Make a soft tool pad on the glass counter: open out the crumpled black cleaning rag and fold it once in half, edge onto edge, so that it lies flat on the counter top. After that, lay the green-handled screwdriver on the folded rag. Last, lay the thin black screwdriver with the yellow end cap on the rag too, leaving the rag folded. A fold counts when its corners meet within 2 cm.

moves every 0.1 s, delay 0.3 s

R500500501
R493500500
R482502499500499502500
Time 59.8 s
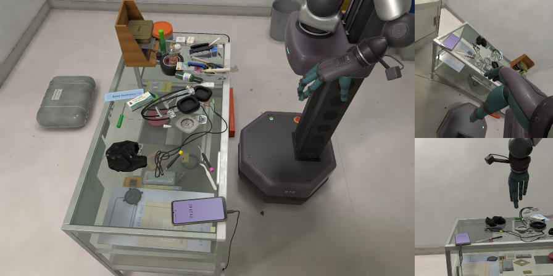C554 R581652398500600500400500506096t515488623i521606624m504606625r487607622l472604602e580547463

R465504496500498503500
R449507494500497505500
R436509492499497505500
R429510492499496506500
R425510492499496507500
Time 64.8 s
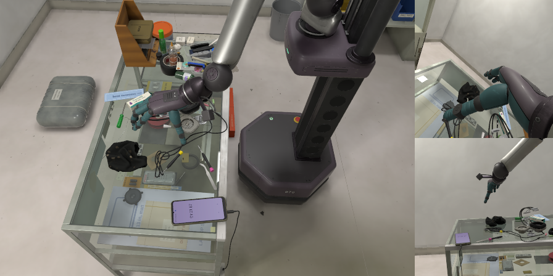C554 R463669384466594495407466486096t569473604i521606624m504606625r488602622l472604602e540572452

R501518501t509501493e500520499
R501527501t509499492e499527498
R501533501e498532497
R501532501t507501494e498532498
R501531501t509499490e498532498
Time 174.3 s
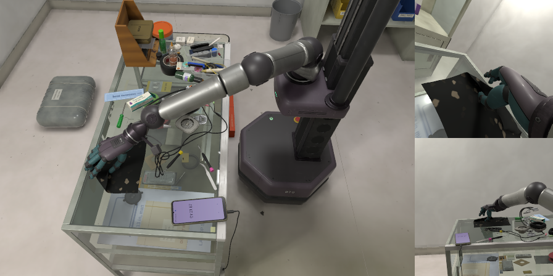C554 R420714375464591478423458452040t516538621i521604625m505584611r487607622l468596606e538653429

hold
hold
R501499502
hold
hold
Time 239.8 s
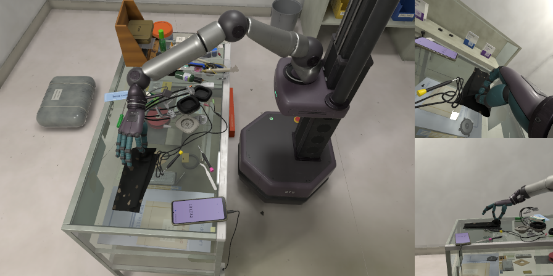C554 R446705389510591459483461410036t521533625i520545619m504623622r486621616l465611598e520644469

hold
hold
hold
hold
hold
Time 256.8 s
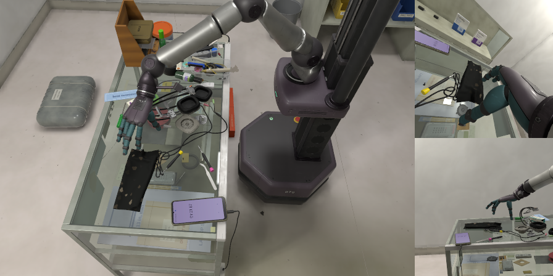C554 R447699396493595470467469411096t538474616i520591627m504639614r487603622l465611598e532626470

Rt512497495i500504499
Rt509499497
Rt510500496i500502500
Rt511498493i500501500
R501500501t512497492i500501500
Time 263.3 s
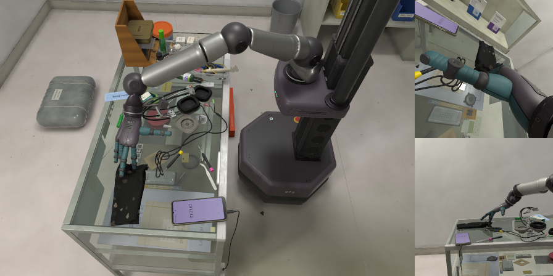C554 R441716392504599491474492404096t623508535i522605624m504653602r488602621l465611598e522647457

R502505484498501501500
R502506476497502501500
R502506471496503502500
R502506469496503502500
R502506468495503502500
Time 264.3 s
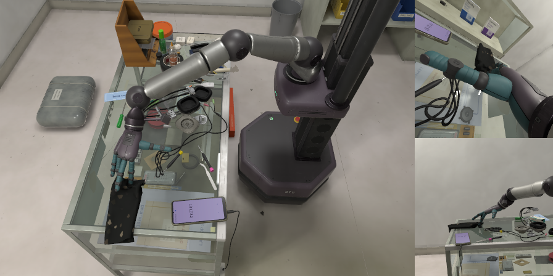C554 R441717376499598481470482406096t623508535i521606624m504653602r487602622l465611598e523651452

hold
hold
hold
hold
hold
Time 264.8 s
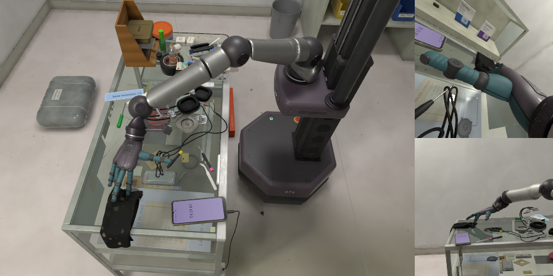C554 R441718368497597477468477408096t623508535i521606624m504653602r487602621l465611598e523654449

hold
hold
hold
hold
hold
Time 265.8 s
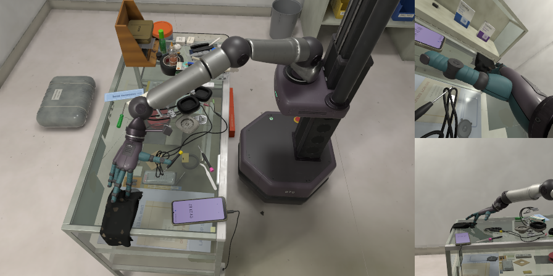C554 R441718366496597475467475409096t623508535i521606624m504653602r487602621l465611598e523655449

R503506467495504503500
R502506467495504503500
R502506467495504503500
R502506468495504503500
R503506471495504503500
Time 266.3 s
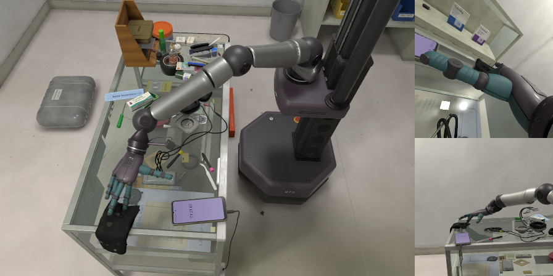C554 R441720353490594469464467413096t623508535i521606624m504653602r487602621l465611598e524660443

R502505480
R502504489
R502503496
hold
hold
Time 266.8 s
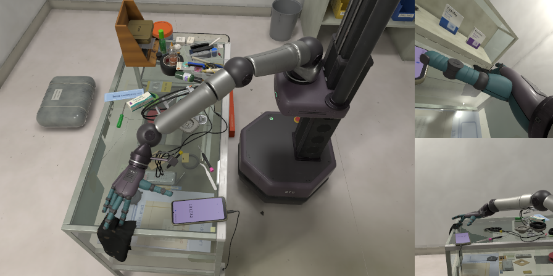C554 R441721343485592463461461417096t623508535i521606624m504653602r487602621l465611598e526666438

hold
hold
hold
hold
hold
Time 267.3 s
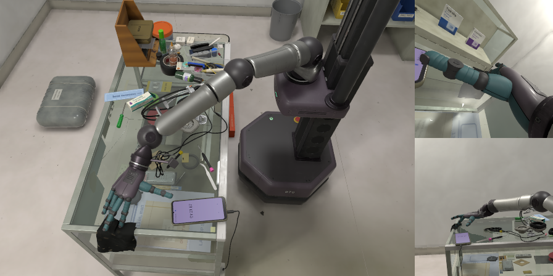C554 R441721343485592463461460417096t623508535i521606624m504653602r487603621l465611598e526667438

hold
hold
hold
hold
hold
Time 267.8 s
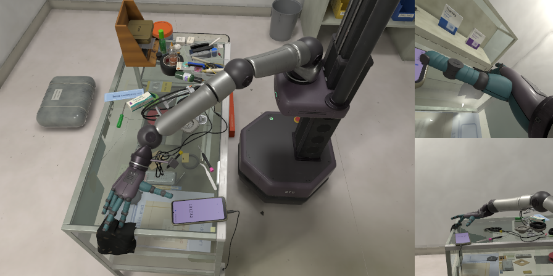C554 R441721342485592463461460417096t623508535i521606624m504653602r487603621l465611598e526667438

hold
hold
R506502504501496500500
R512502506501491499500
R516501508502487499500
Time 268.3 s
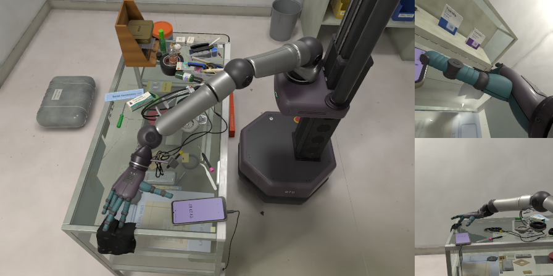C554 R441721342485592463461460417096t623508535i521606624m504653602r487603621l465611598e526667438

R518501509502486499500
R519501508502485499500
R518501508502486499500
R514501507501489499500
hold
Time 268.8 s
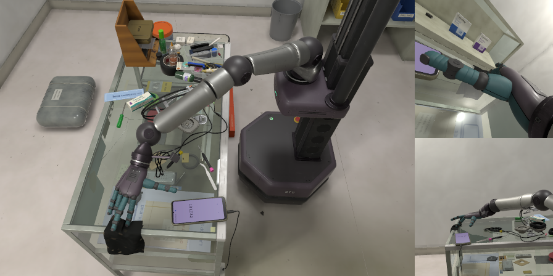C554 R446721344490592462473461412096t623508535i521607624m504653602r487603621l465611598e524665440

R505502503501497499500
hold
hold
hold
hold
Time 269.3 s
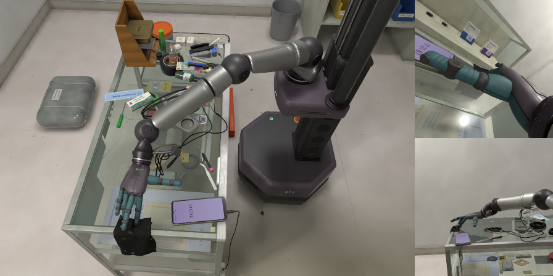C554 R449720346494592462481462410096t623508535i521607624m504653602r487603621l465611598e523665442

hold
hold
R501501498502503501500
R500501494504506503500
R499500493506507507500
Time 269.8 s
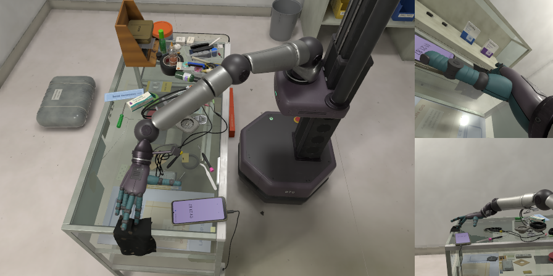C554 R449720346495592462481462410096t623508535i521607624m504653602r487603621l465611598e523665442

R500499494507506511500
R500499498508504515500
R501499500508502517500
R501500501507501514500
hold
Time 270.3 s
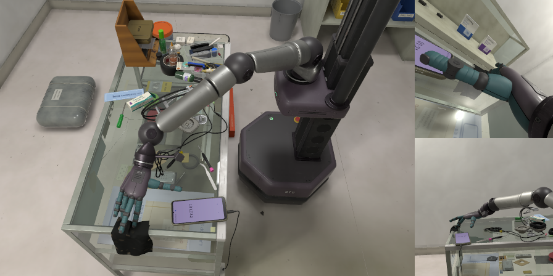C554 R448720343483593468478465409096t623508535i522607624m504653602r487602622l465611598e527660439

hold
hold
hold
hold
hold
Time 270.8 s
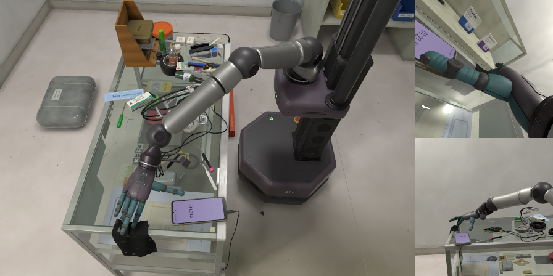C554 R447719343472592473482467407096t623508535i521607624m504653602r487602622l465611598e529655438

R502503505499499493500
R503503508496497486500
R504504511494496481500
R504503514494495481500i500498501
R504502519498494485500
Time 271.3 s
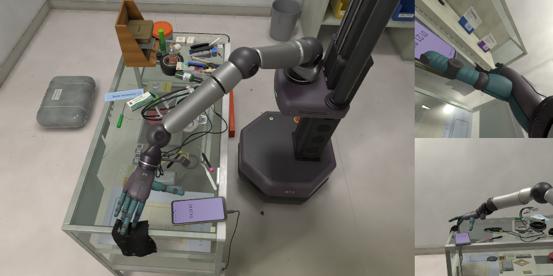C554 R448720344477593472481467408096t623508535i521608623m504653602r487602622l465611598e528657439

R504500523501493490500
R503500527504493495500
R503499529505493497500
R502499531506493498500
R502499531506492498500
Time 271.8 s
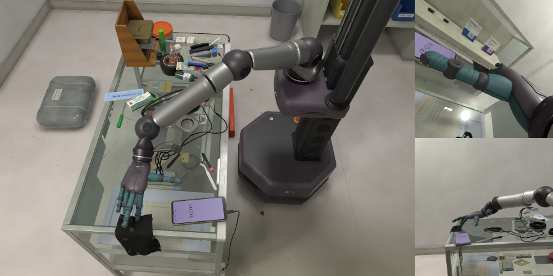C554 R450720350496594467482467407096t623508535i521608623m504653602r487603621l465611598e524661443

R500499531506492498500
R498499531506493499500
R496499531507494501500
R495499530507496503500
R493499529506497505500
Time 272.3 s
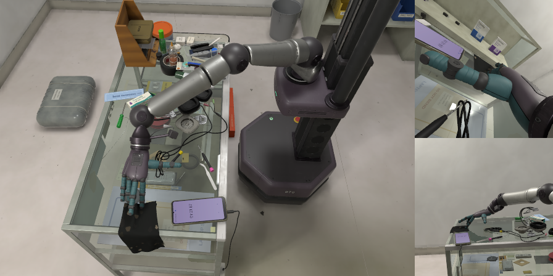C554 R450719361501596473491473404096t623508535i521608623m504653602r487603621l465611598e522659448

R491499529506498506500
R490498529506498507500
R489498529506498507500
R489498528506498507500e502490505
R489499527506498507500
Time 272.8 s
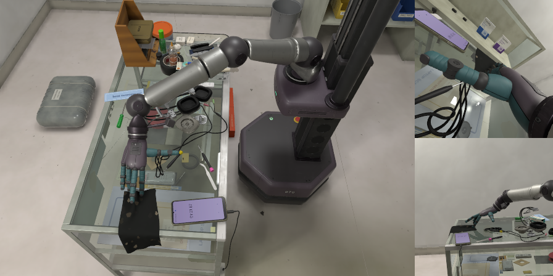C554 R447718372496598480496479402096t623508535i521609623m504653602r487602622l465611598e521654452

R489499526506499507500
R490499525505499506500
R493500519504499505500
hold
R499501506
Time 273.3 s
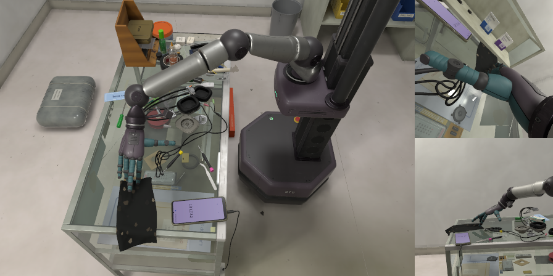C554 R442717382487598486500485401096t623508535i521609623m504653602r487602622l465611598e522650454

hold
hold
hold
R497501509502501500500
R494500515503503500500
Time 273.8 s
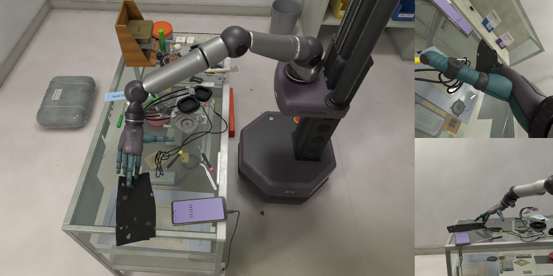C554 R441717384485598487501487401096t623508535i521609623m504653602r487602622l465611598e522649455

R490500522504504499500
R489499525505504499500
R489499526505504499500
R489499527505504499500
R488499527505504500500
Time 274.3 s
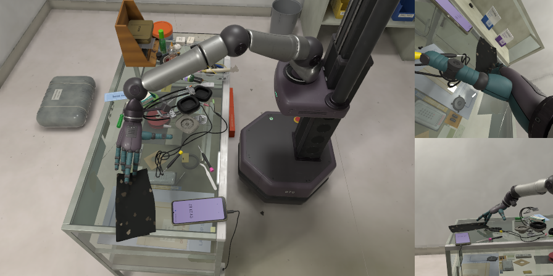C554 R438716389485598490498489401096t623508535i521609623m504653602r487602622l465611598e522649457

R488500527505504500500
R488500527505504499500
R489500527505504499500
R489500526505504499500
R490500524505504499500
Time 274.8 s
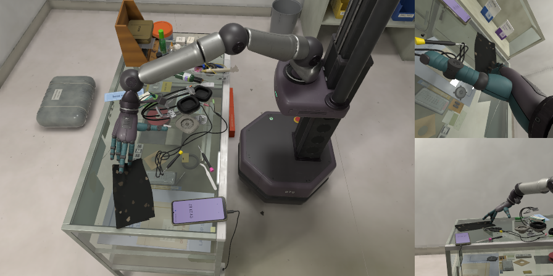C554 R434715399486599496493495400096t623508535i521609623m504653602r487602622l465611598e521649459

R493500518
hold
hold
hold
hold
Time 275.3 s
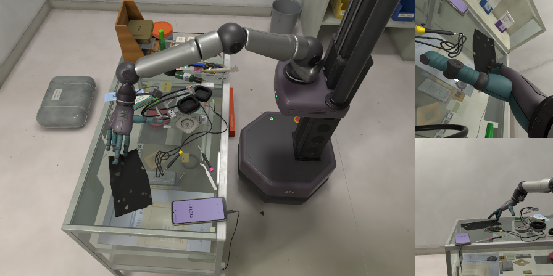C554 R430715406487599500489499401096t623508535i521609623m504653602r487602622l465611598e519650461

hold
R501498501
R501493499
R502489497
R503485494501501499500
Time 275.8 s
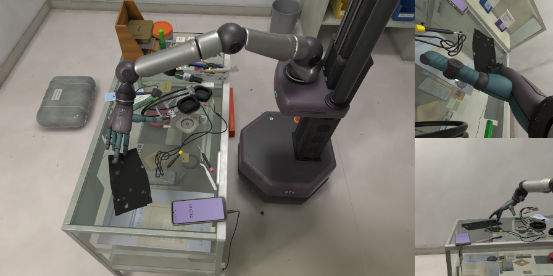C554 R430715407487599501488499401096t623508535i521609623m504653602r487602622l465611598e519650461

R506479487500503497500
R510476479499505495500
R516477471498510493500
R521481466497515493500
R526486464496520494500
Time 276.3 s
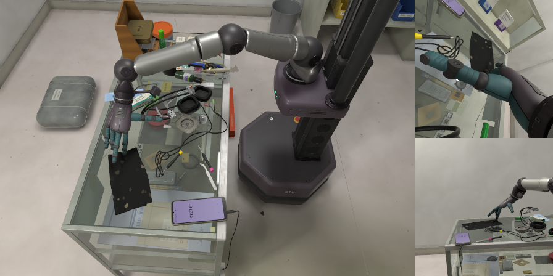C554 R431709403490599502486500401096t623508535i521606624m504653602r487602622l465611598e520650459

R529491463496522494500
R531494463496524495500e533467477
R531496463496524495500e534472475
R532497463495525495500e535476474
R532499464495525495500e535480473
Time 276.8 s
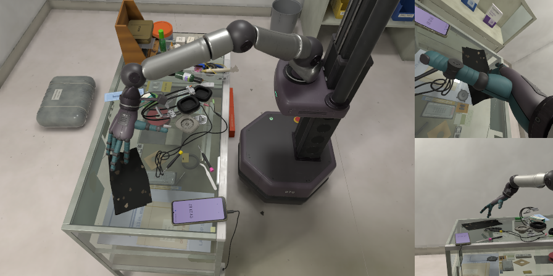C554 R441704389499600498462498407096t623508535i521606624m504653602r487602622l465611598e528640452

R533501465496524497500
R534504466497523499500
R534507466499523501500
R535509467499523502500
R535510467499523502500
